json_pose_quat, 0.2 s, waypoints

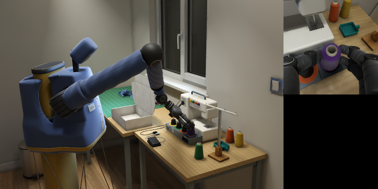R 747 181 134, 70 13 -70, 20 -98 1, 36, tips 0 -30 176, 15 26 178, -15 30 178. Camera 835 -1646 858, -21 94 -27, 98 21 -4
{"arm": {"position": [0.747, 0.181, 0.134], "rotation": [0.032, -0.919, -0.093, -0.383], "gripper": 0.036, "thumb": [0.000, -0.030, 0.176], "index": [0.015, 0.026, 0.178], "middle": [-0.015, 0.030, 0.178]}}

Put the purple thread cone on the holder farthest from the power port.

{"arm": {"position": [0.747, 0.180, 0.133], "rotation": [0.031, -0.919, -0.093, -0.382], "gripper": 0.022}}
